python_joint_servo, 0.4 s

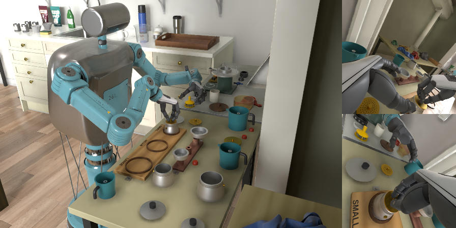R joints 74 12 -79 124 33 -88 55, 392 76 87, 7 3 -100, 71 70 7, 3, tips 16 37 124, 24 54 125, 6 56 125. L joints 8 45 7 113 111 -62 17, 431 208 138, -24 -92 -30, -97 26 0, 78, tips 15 -1 125, 23 -93 126, 6 -93 125. Torso joints 217. Base. Camera 961 -1095 740, -39 81 -44, 90 43 -2
right.servo_j([1.283, 0.215, -1.379, 2.168, 0.572, -1.530, 0.961])
right.gripper.move(0.003)
right.move_thumb(0.016, 0.037, 0.124)
right.move_index(0.024, 0.054, 0.125)
right.move_middle(0.006, 0.056, 0.125)
left.servo_j([0.140, 0.777, 0.116, 1.972, 1.934, -1.084, 0.304])
left.gripper.move(0.078)
left.move_thumb(0.015, -0.001, 0.125)
left.move_index(0.023, -0.093, 0.126)
left.move_middle(0.006, -0.093, 0.125)
torso.move(0.217)
base.move(0.000, 0.000, 0.000)

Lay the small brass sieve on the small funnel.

right.servo_j([1.284, 0.214, -1.378, 2.168, 0.574, -1.532, 0.961])
right.gripper.move(0.010)
right.move_thumb(0.016, 0.033, 0.124)
right.move_index(0.024, 0.058, 0.125)
right.move_middle(0.006, 0.061, 0.126)
left.move_middle(0.006, -0.093, 0.126)
